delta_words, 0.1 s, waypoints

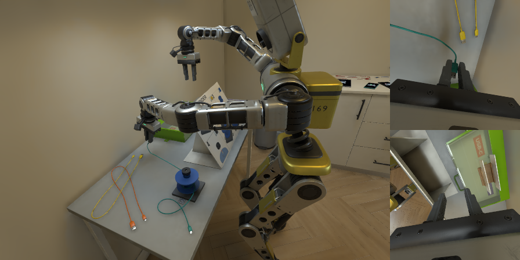R -47 248 987, 0 100 0, -80 0 60, 40. L -276 483 800, -22 96 16, -80 -28 54, 15. Base. Camera 575, -5 49 87, 100 10 0

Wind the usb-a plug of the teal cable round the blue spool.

R right 1 away 1 tipaway 0 L left 42 up 16 near 39 tipnear 1 ccw 1 tipleft 5 close 15 B500500500
